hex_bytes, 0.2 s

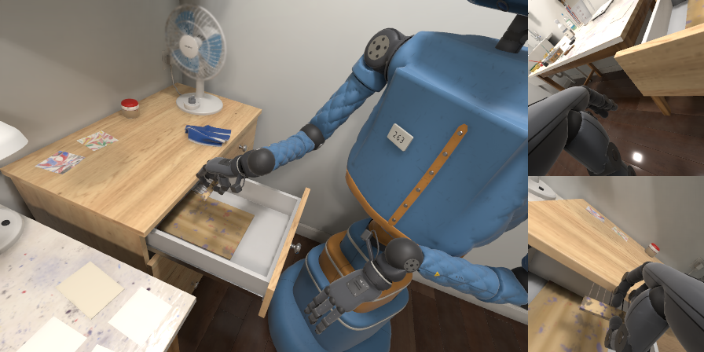R -76 565 602, -19 98 12, -84 -22 50, 5, tips 17 30 108, 25 58 109, 6 45 64, -14 42 56. L 268 627 294, 0 100 0, 91 0 42, 96, tips 17 13 122, 29 -106 123, 6 -107 125, -18 -107 121. Camera 1366, 10 63 77, 99 -16 0

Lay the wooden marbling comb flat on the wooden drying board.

84B6F6A1D8B18037F9FFF800800800800800800800800800800800800800800800800800800000800800800800800800800800800800800800
